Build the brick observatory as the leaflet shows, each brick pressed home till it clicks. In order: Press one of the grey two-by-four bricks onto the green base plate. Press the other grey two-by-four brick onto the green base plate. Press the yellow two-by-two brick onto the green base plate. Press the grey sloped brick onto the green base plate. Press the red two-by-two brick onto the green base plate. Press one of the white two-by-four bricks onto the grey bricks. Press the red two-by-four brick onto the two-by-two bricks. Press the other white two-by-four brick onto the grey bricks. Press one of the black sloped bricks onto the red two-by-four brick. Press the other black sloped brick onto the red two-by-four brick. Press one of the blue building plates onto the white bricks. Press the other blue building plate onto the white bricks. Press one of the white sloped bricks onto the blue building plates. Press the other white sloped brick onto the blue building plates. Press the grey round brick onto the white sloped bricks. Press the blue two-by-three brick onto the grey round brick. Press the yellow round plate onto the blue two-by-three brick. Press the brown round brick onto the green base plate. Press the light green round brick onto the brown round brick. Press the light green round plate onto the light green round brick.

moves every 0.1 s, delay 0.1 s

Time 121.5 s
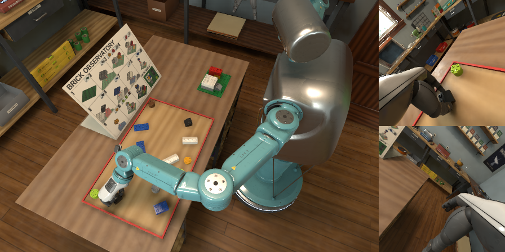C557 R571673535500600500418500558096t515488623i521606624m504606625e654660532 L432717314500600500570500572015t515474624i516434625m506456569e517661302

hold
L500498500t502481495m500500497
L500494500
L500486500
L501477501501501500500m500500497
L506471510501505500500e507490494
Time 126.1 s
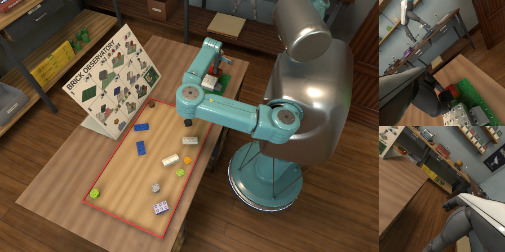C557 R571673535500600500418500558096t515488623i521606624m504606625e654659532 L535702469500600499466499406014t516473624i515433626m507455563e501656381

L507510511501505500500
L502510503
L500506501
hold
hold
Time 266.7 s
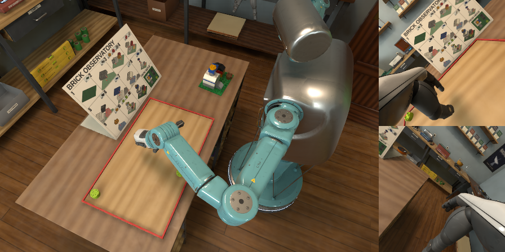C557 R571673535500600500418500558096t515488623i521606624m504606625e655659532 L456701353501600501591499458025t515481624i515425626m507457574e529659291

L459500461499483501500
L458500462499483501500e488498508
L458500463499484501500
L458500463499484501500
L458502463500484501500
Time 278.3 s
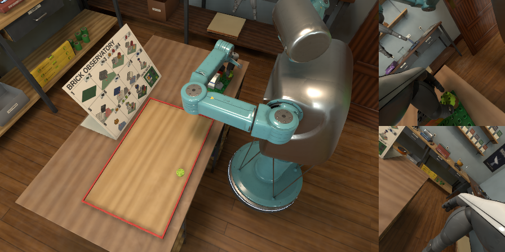C557 R571673535500600500418500558096t515488623i521606624m504606625e654659532 L552709470500600499450500413023t515480624i515427626m507457569e504664387

L500486500t500499500m500499504
L500491500m500500502
Lm500500502
L500499500
hold
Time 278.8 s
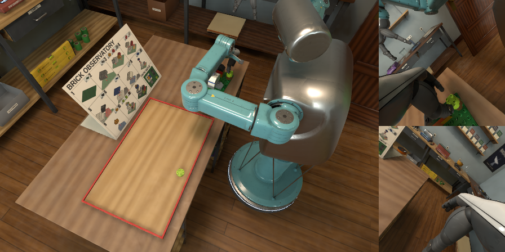C557 R571673535500600500418500558096t515488623i521606624m504606625e654659532 L552705470500600499451500413023t515480624i515426626m506457574e504661388

hold
Lt500501500i500499500
Lt500508501i500491501
Lt500519502i500480501
Lt500526500i500476500
Lt501523498i501478497
Lt500515497
hold
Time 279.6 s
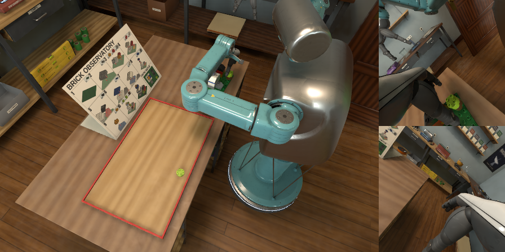C557 R571673535500600500418500558096t515488623i521606624m504606625e654659532 L552705470501600499451500413064t516507625i515398625m506457574e504661387

hold
hold
L498497494t500494501i500505501
L494494487501500501500t500489501i500510501
L489494476t500487501i500512501
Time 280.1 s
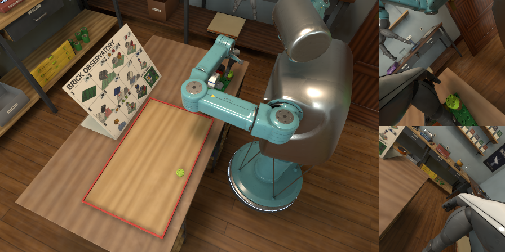C557 R571673535500600500418500558096t515488623i521606624m504606625e654659532 L551704469500600499451500413066t515508624i516398625m506457574e503661385

L485497467t500489498i500513494
L480499459500499500500t500490492i500513488
L478500453t500488484i500513483e488500448
L477500450t500490485i500510488e492500444
L477500450t500493490i500503494e496501443
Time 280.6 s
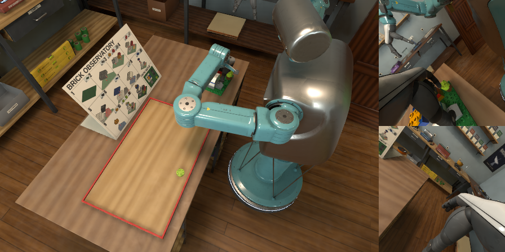C557 R571673535500600500418500558096t515488623i521606624m504606625e655659532 L541703449499600501452501413034t516488614i516421611m506457574e497661361

L477500450499499499500t500495495i500503498
L477501450
L476500450t500499500i501504499
L477500450499500500500t500499500i500501500
L477500450e520499445
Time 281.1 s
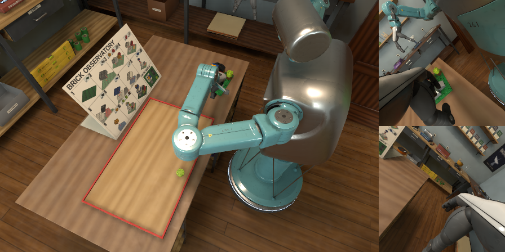C557 R571673535500600500418500558096t515488623i521606624m504606625e654659532 L529703423500600501453501412026t516482607i517426607m506457574e500664330

L476501449499499500500e524497448
L476500450e527498451
L476500450e530498455
L476500450
L477500450
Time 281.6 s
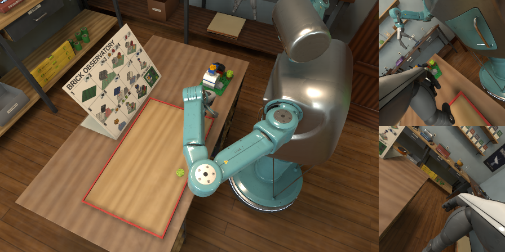C557 R571673535500600500418500558096t515488623i521606624m504606625e655659532 L516703397500600501454501411025t516481607i516426607m506457574e515662304

L477500450499499500500
L476500450
L476500450
L476501450
L476501450499499500500
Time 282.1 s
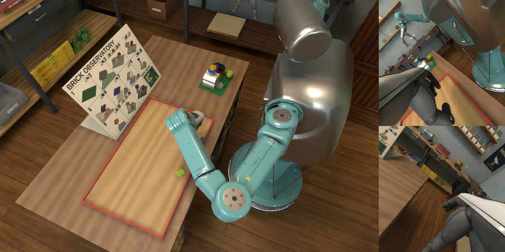C557 R571673535500600500418500558096t515488623i521606624m504606625e655659532 L504703371500600501454501411025t516481607i516426607m506457574e530660291

L477503451
L477507451
L478512454
L483519463
L488523475499499500500
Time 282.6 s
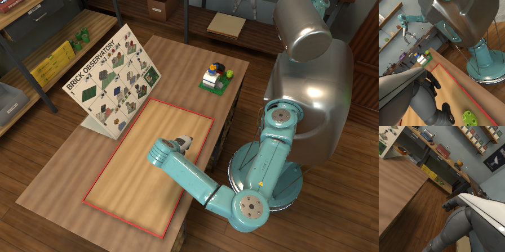C557 R571673535500600500418500558096t515488623i521606624m504606625e655659532 L492706346500600501455501411025t516481607i516426607m506457574e537659287

L494520487
L498514495
L499508500
hold
hold
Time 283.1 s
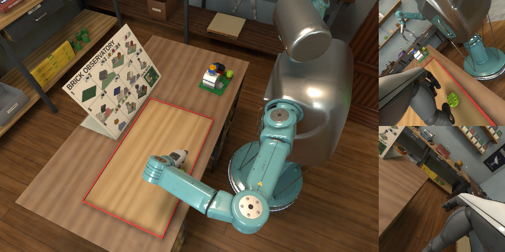C557 R571673535500600500418500558096t515488623i521606624m504606625e655659532 L490714341500600500456500410025t516481607i516426607m506457574e537659287

L500500500
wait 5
L501501498
L502501497
L502501496
L502503497
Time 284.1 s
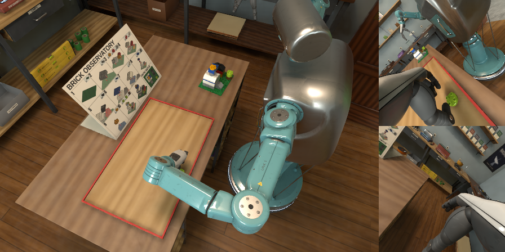C557 R571673535500600500418500558096t515488623i521606624m504606625e655659532 L490714340500600500456500410025t516481607i516426607m506457574e538659287

L501511498
L501519499
L500520500
L500515500
L500508500
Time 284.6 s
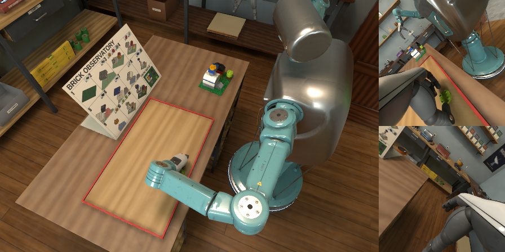C557 R571673535500600500418500558096t515488623i521606624m504606625e655659532 L491721339500600500456500410025t516481607i516426607m506457574e537660287

hold
hold
Lt500498500i500503500
Lt501492500i501508501
Lt502491500i501506500
Lt500498499i500501499m500500499
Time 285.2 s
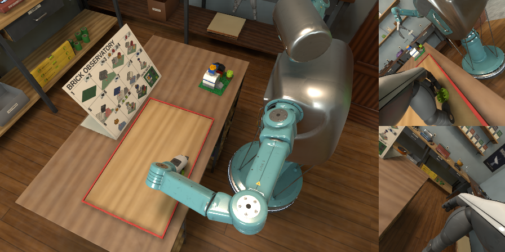C557 R571673535500600500418500558096t515488623i521606624m504606625e655659532 L491723339500600500456500410018t516477607i517430608m506457574e537660287

Lt500498498i500502498m500500497
Lt500498498i501504498
Lt501496499i501505499m500500497
Lt500498500i500503500m500500497
Lt500497500m500500497
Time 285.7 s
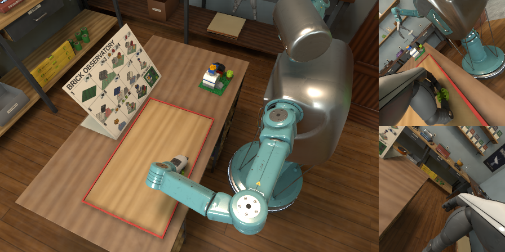C557 R571673535500600500418500558096t515488623i521606624m504606625e655659532 L491723339500600500456500410015t517475606i518432607m506457571e537660287

Lt500496499i500504499m500500497
Lm500500497
hold
L500499500
L500495500t501495499i501506499m500499498
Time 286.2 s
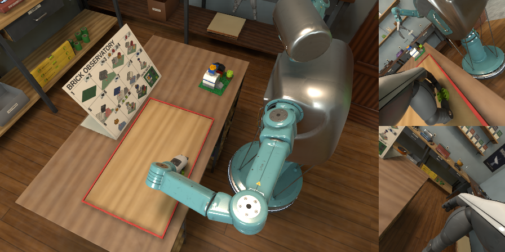C557 R571673535500600500418500558096t515488623i521606624m504606625e655659532 L491722339500600500456500410015t517474606i517432607m506457566e537660287

L500487501
L500477501
L504471510t500494498i501506498m500499498
L511470525
L517476538
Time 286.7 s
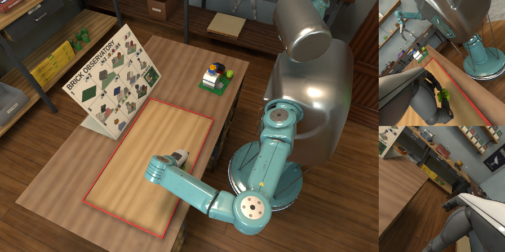C557 R571673535500600500418500558096t515488623i521606624m504606625e655659532 L493711344500600500456500410015t517474607i517433608m506455563e538659286

L521484546500501500500
L522492549
L522497550
L522500550
L522500550e476504515
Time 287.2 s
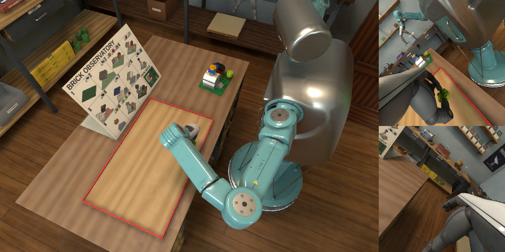C557 R571673535500600500418500558096t515488623i521606624m504606625e655659532 L504707369500600499455499411015t517474607i517433608m506455563e530661291

L522500550
L522500550
L523501549501501500500
L523500549
L522499550e468503539
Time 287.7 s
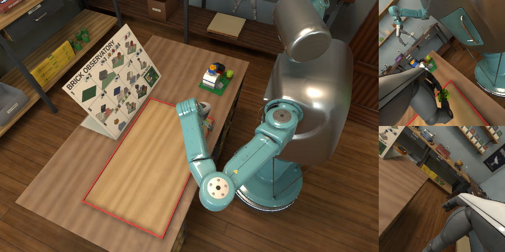C557 R571673535500600500418500558096t515488623i521606624m504606625e654659532 L516707395500600499454499411015t517474607i517433608m506455563e514664305

L522499550e469501544
L522500550e471501548
L523501549
L522500550
L522500550500501500500
